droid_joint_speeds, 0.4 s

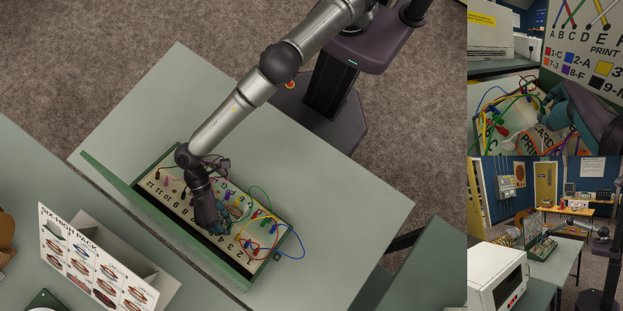R joints 5 80 -15 45 -90 -65 98, 757 70 946, -6 59 -80, 82 49 31, 8, tips 15 30 124, 16 63 125, 6 43 74, -10 40 65, -21 39 59. Torso joints 788. Base. Camera 910 214 2192, -25 -20 -95, -60 80 -1

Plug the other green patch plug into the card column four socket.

[-0.01, -0.04, 0.00, 0.05, 0.00, 0.00, -0.01, 0.92, 0.000, 0.000, 0.000, 0.000, 0.000, 0.000, 0.000, 0.000, 0.000, 0.000, 0.000, 0.000, 0.000, 0.000, 0.000, 0.000, 0.000, 0.000, 0.000]
